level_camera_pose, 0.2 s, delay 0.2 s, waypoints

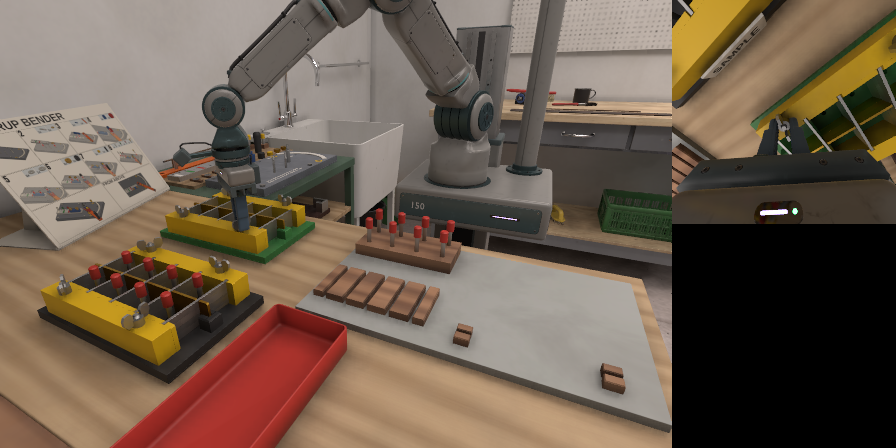R -197 297 701, 1 100 1, -47 -1 88, 15. Base. Camera 371, -1 40 92, 100 3 0
R451574425501600501453499588015 B500500500

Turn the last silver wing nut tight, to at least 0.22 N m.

R451574425500600501452499588029
